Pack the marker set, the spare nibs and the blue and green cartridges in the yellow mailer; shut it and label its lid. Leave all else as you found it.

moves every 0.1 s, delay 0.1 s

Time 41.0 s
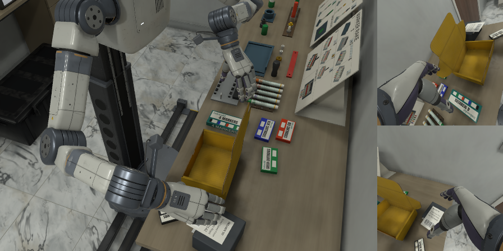C548 R504683357519585550594500465096t515488623i521606624m504606625r487607622l472604602e417677390 L536692463500600500448500585096t515512623i521394624m504394625r487393622l472396602e555669557

Rm500488500r500488500 L538500490500515500500
Rt500513500i500488500m500488500r500488500 L547500488500518500500
Rt500511500i500489500m500488500r500488500l501489503 L553500486499520500500
Rt500513500i500488500m500488500r500488500l501489502 L554500485499521500500
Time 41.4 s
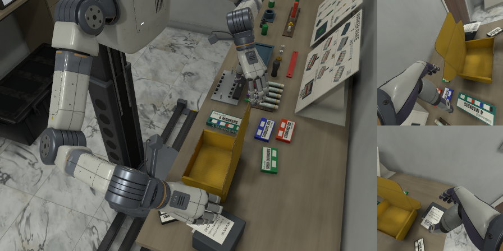C548 R504683357519585550594500465078t515500624i521593625m504594625r488594622l472595607e417677390 L548692460500600501463499593096t515512623i521394624m504394625r487393622l472396602e558663561

Rt500507500i500490500m500489500r500489500l500489501 L553502482500521500500
Rt500505500i500496500m500495500r500495500l500498500 L550506479500521499500
Rt500499500i500500499m500499500r500497500l499498499 L537516471499520499500
R500500499t500509500i500496500m500499500l500499500 L523527464499518499500
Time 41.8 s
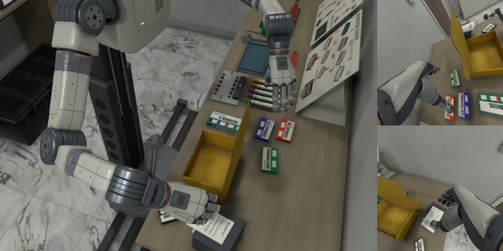C548 R504683357519585549594500465055t515511624i521581626m504581625r488581622l473583609e417677390 L569693453499600501491499600096t515512623i521394624m504394625r487393622l472396602e562657558

Rt500503500i500498500 L506534460500515500500
Rt500510499i500494500m500496499 L496538461500512499500
Rt500498500i500501500m500499500 L491541464500509499500
Rt500498500 L492542470500507499500
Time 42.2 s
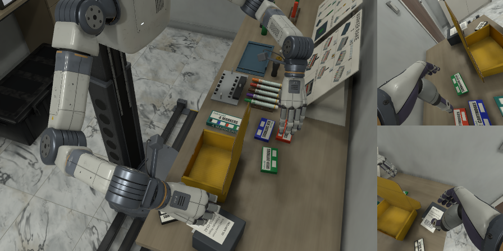C548 R504684357519585550594500465045t515518624i521577625m504579625r488580622l472582609e417677390 L573706437500600500514500599096t515512623i521394624m504394625r487393622l472396602e559661538

L495536481
Ri500501500 L498529491499502500500
L500516498
L500506500
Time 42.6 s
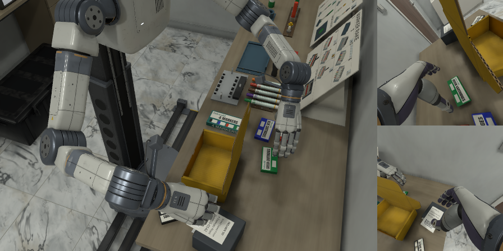C548 R504684357519585550594500465049t515515624i521579625m504579625r488580622l473582609e417677390 L571720430499600500519500598096t515512623i521394624m504394625r487393622l472396602e556665531

hold
hold
hold
Lt500501500i500498500
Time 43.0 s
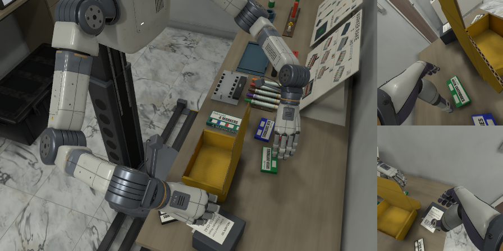C548 R504683357519585550594500465049t515515624i521579625m504579625r488580622l473582609e417677390 L571720430500600500519500598096t515512623i521394624m504394625r487393622l472396602e555666531

Lt500507497i500492496m500495498r500498499
Lt498514492i500486492m500487492r500491495l500495497
Lt500520488i500480487m500484489r500485491l499491494
Lt501518487i500481485m500484488r500484489l498484486
Lt500511490i500488489r500485488l498484484
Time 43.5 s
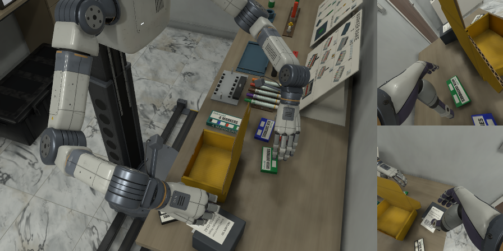C548 R504683357519585550594500465049t515515624i521579625m504579625r488580622l473582609e417677390 L571720430500600500519500598096t514525617i521383619m504383619r487385617l472392600e556666531

Lt500505494i500494493m500491493
Lt500502497i500497497m500495496r500494494
Ll499495494
L500505500l499497496
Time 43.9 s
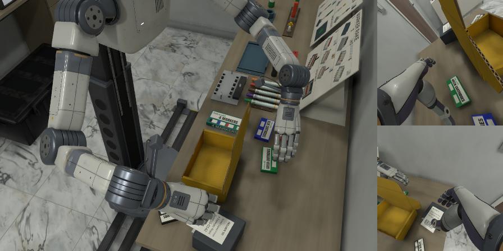C548 R504683357519585550594500465049t515515624i521579625m504579625r488580622l473582609e417677390 L571720430500600500519500598096t515536607i521371607m504370609r487371606l471379588e556666531

L500515501r500499500l499497496
L499528501
L499538500e491510493
L499542500
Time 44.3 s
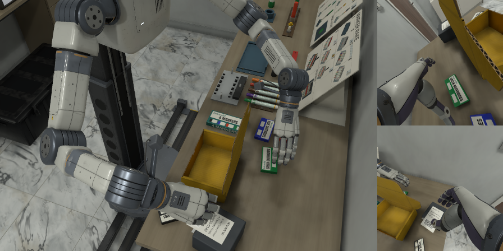C548 R504683357519585550594500465049t515515624i521579625m504579625r488580622l473582609e417677390 L571726430500600500519500598096t515536606i521370607m504370608r487369604l470377586e554667531

L500541501
L500534500
L500526500
L500515500
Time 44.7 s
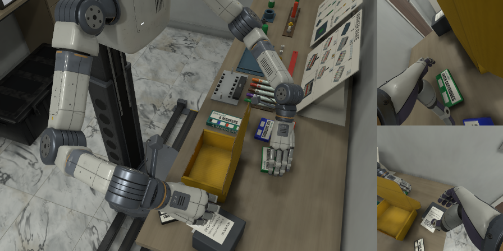C548 R504683357519585550594500465049t515515624i521579625m504579625r488580622l473582609e417677390 L571742430499600500519500598096t515536606i521370607m504370608r487369605l470377585e549672526

L500507500
L500502500
hold
hold
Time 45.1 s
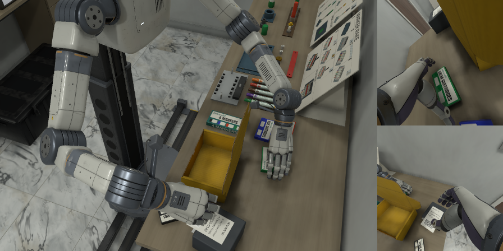C548 R504683357519585550594500465049t515515624i521579625m504579625r488580622l473582609e417677390 L571745430500600500519500598096t515536606i521370607m504370608r487369605l470377585e548673525

Lt500492507i500512510m500512510r500513510l502511511
Lt500488510
Li500513510m500513510r500513510l502512511
Lt500492506i500513509m500513508r500512508l500511508
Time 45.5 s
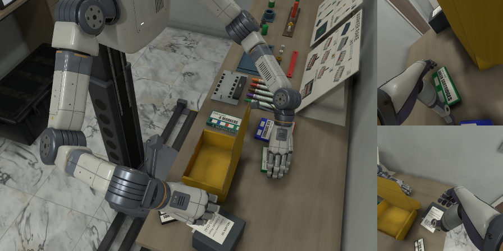C548 R504683357519585550594500465049t515515624i521579625m504579625r488580622l473582609e417677390 L571745430500600500519500598096t515527615i521381616m504381618r487381614l472389597e548673525

Lt500495503i500513508m500513507r500512507l500515509
Lt500496502i500514507m500513505r500512505l500512507
Lt500496502i500516504m500512503r500512503l500510505
Lt500494503i500511502m500511501r500510501l500505502
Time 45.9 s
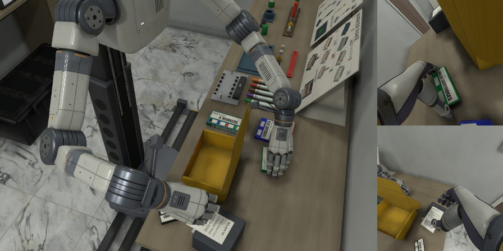C548 R504683357519585550594500465049t515515624i521579625m504579625r488580622l473582609e417677390 L571745430500600500519500598096t515520619i521398625m504396625r487396621l472405607e548673525

Lt500491505i500497499m500513501r500513500
Lt500503498m500512500r500511500
Lt500496500i500505500m500501500r500505500l500498499
Lt500490502i500512502
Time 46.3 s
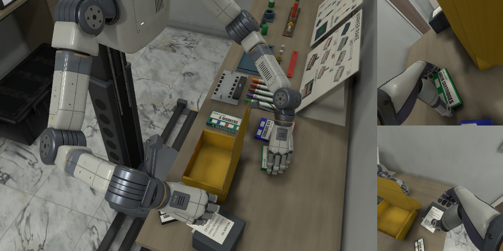C548 R504683357519585550594500465049t515515624i521579625m504579625r488580622l473582609e417677390 L571745430500600500519500598096t516522618i521397625m504404625r487408622l473408608e548673525

Lt499484505i500513502m500499500r500498500
Lm500502501r501500500
L500500499t499491502i500509501m500505500
L500499499i500510501m500506500
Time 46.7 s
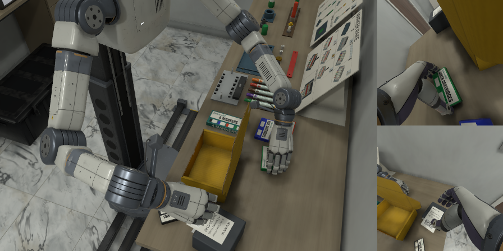C548 R504683357519585550594500465049t515515624i521579625m504579625r488580622l473582609e417677390 L571745431500600500519500598096t516515622i521401625m504400625r488407622l472406607e548673525

L499497499t499493501i499511501m500507500
L500493499
L501486500
L503477500
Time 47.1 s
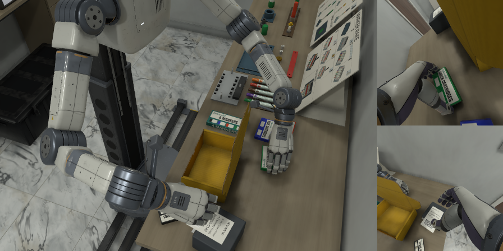C548 R504684357519585550594500465049t515515624i521579625m504579625r488580622l473582609e417677390 L571743430500600500519500598096t516514621i521401625m504400625r488407622l472406607e548673526

L504466501
L504455502t498494501i500511502r500501500
L503447507
L502445515e520479524
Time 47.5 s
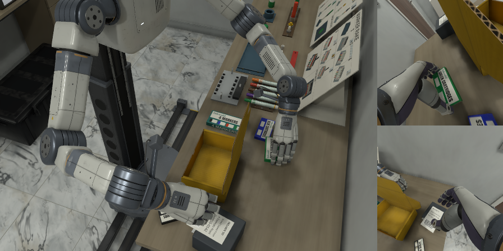C548 R504683357519585550594500465049t515515624i521579625m504579625r488580622l473582609e417677390 L572726431500600500519500598096t515515621i521401625m504401625r487407621l472406607e554668531

L503446523
L503450531501501500500
L503454535
L504455537500501501500
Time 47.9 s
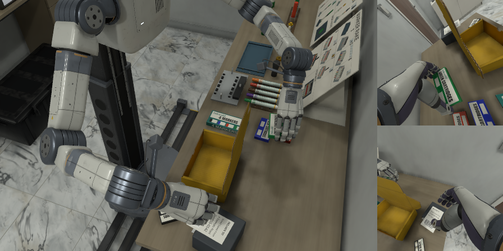C548 R504683357519585550594500465049t515515624i521579625m504579625r488580622l473582609e417677390 L573709440501600500519500598096t515515621i521401625m504401625r487407621l472406607e559662541

L499457537500501501500
L490459537500502501500t499495501r500501500
L475467534500503500500
L460480528500503500500
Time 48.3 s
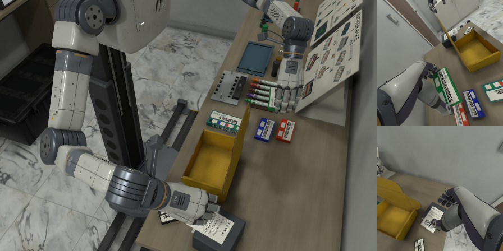C548 R504683357519585550594500465049t515515624i521579625m504579625r488580622l473582609e417677390 L570691456500600499522501598096t515516621i521402625m504401625r487408621l472406607e563654559

L448491522501503501500
L444497517501503501500e496501519
L443500514e496502514
L442502513500503500500
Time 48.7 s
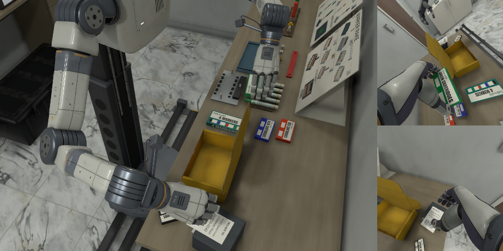C548 R504683357519585550594500465049t515515624i521579625m504579625r488580622l473582609e417677390 L552688463500600500525500597096t515516621i521402625m504401625r487408621l472406607e561655566

L445507504500503501500
L450514489500503501500
L461521472500503501500
L473527459500503500500
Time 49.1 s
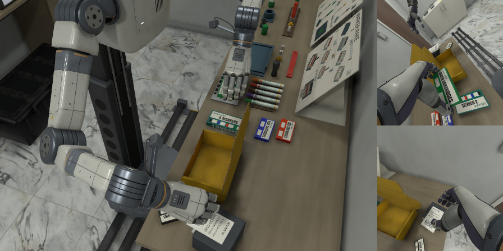C548 R504683357519585549594500465049t515515624i521579625m504579625r488580622l473582609e417677390 L531692463500600500528500596096t515516621i521402625m504401625r487408621l472406607e560659565

L482530453500503500500
L485530451500503500500
L486530452
L486530452500502500500
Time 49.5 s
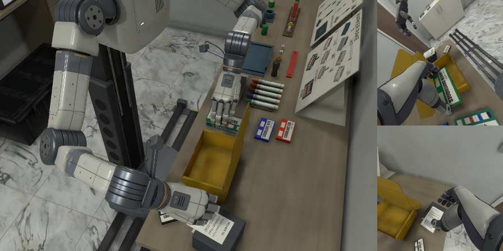C548 R504683357519585550594500465049t515515624i521579625m504579625r488580622l473582609e417677390 L523705443500600500532500595096t515516621i521402625m504401625r487408621l472406607e555669543

L489532453
L492534454
L495531461499501499500
L497524472
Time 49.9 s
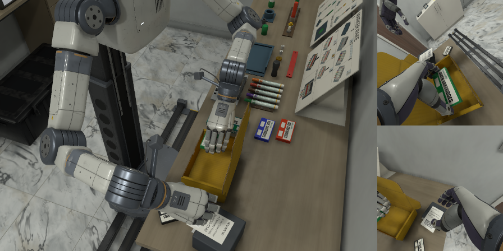C548 R504683357519585550594500465049t515515624i521579625m504579625r488580622l473582609e417677390 L519716427499600501534499594096t515516621i521402625m504401625r487408621l472406607e550672530

L499515483
hold
hold
hold
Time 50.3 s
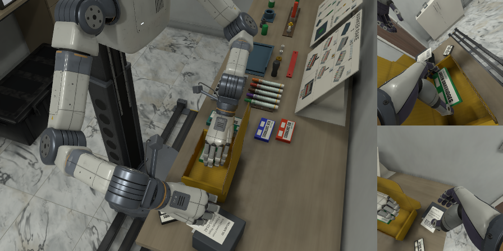C548 R504683357519585550594500465049t515515624i521579625m504579625r488580622l473582609e417677390 L519721421500600500534500594096t515516621i521402625m504401625r487408621l472406607e546674523

hold
L500510500
L500521500
L499534500
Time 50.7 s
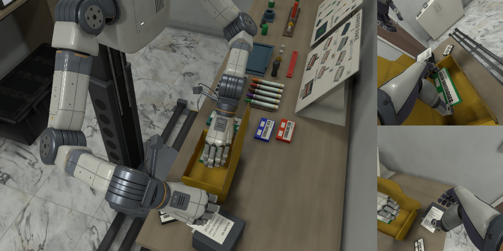C548 R504683357519585550594500465049t515515624i521579625m504579625r488580622l473582609e417677390 L519725421500600500534500594096t515516621i521402625m504401625r487408621l472406607e545675523

L499538500
L499540500
L499535500
L499526500e494505498
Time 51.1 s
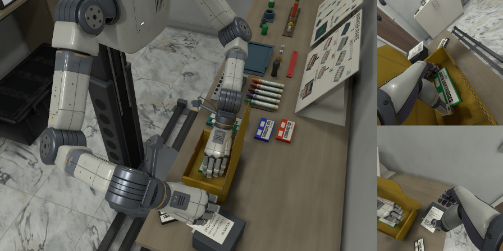C548 R504683357519585550594500465049t515515624i521579625m504579625r488580622l473582609e417677390 L518740421500600500534500594096t515516621i521402625m504401625r487408621l472406607e540680523

L499517500
L501508500
hold
Lt500494501i499511502m499505501r501500500
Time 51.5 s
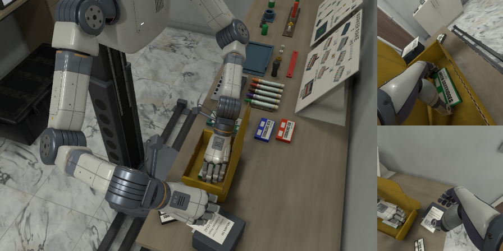C548 R504683357519585550594500465049t515515624i521579625m504579625r488580622l473582609e417677390 L518744421500600500534500594096t515516621i521402625m504401625r487408621l472406607e539680522

L500501500
hold
L500500500t499497501i500505501m500502500
Lt499500500i501500500m501500500r499500500
L500499500t500502499i500498500m500497500r500498500l500498499
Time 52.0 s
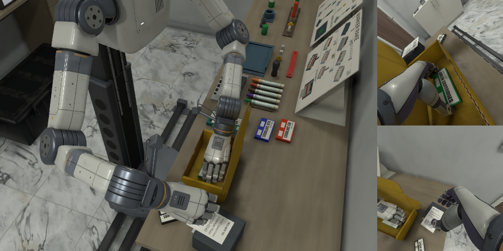C548 R504683357519585550594500465049t515515624i521579625m504579625r488580622l473582609e417677390 L518744421500600500534500594096t516516620i521402626m504402626r488408621l472406607e539680523

L500498500t500504498i500496500m500495500r500495500l500496498
L500492500t497503498i500496500r500494500l500495498
L500481500t500503499m500497500r500496500
L500467500t500499501i500493497m500492498r500489499l500492496
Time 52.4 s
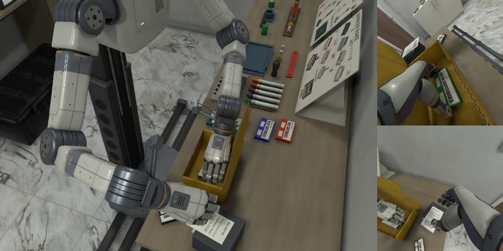C548 R504683357519585550594500465049t515515624i521579625m504579625r488580622l473582609e417677390 L518742421500600500534500594096t514521618i522397625m504397626r487403622l472401605e540680523

L500454500t501495503r500488498l501493496
L501448504r500489498l500494496
L503448511l500496497
L507461525l499496498
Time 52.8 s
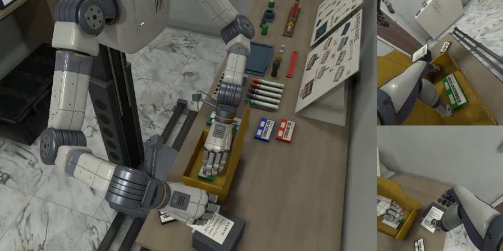C548 R504683357519585550594500465049t515515624i521579625m504579625r488580622l473582609e417677390 L518727421500600500534500594096t515517621i521395624m504390624r487391620l473395602e544676524

L512479541500501501500l499496497
L515495553500502501500l499498498
L516502557501502500500l500499499
L516502557501502500500e511490556
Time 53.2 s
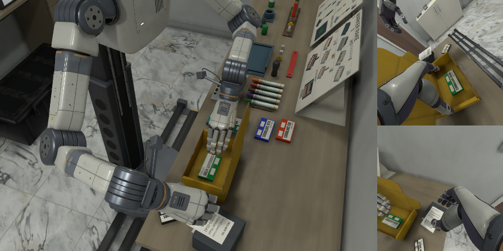C548 R504683357519585550594500465049t515515624i521579625m504579625r488580622l473582609e417677390 L523717438500600499536501593096t515516621i521394624m504389624r487390620l472393600e552673543

L516502557501502500500
L516505556
L515510555500502501500
L514520549
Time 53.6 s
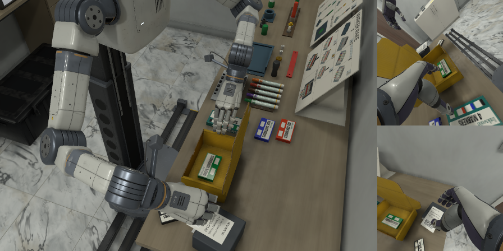C548 R504683357519585550594500465049t515515624i521579625m504579625r488580622l473582609e417677390 L529718457501600500537500593096t515516621i521394624m504389624r487390620l472391599e554669560

L511531540
L507534528501501500500
L504528515
L503517506
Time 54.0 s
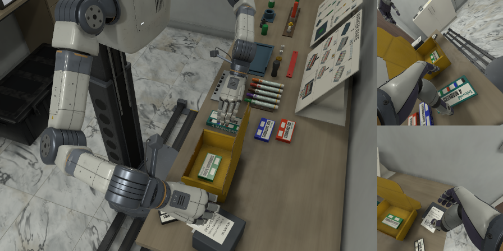C548 R504683357519585550594500465049t515515624i521579625m504579625r488580622l473582609e417677390 L533729475500600500539500592096t515516621i521394624m504389624r487390620l472391599e551667576

L500509502
hold
hold
hold
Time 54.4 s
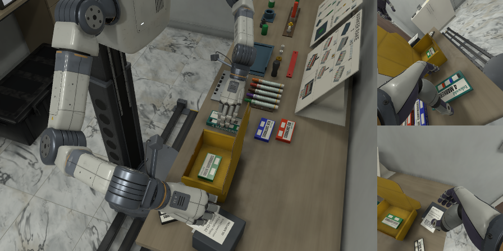C548 R504683357519585550594500465049t515515624i521579625m504579625r488580622l473582609e417677390 L534732476500600500539500592096t515516621i521394624m504389624r487390620l472391599e550668577

L502510500500499500500t500497501i500501500m500502500r500504502l500504503
L503520500t500493502i500503501m500503500
L502527500t500497502i500499500m500505502
L501526500t500498501i500498500m500501501
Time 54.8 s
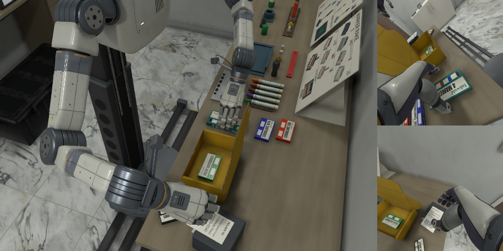C548 R504683357519585550594500465049t515515624i521579625m504579625r488580622l473582609e417677390 L534738475500600500538500592096t515511623i521399626m504392624r487393621l472395602e549670576

L500520500t500495501i500501500m500501500
L500514500t500500501i500498499m500501500
L500507500
Lm500501501
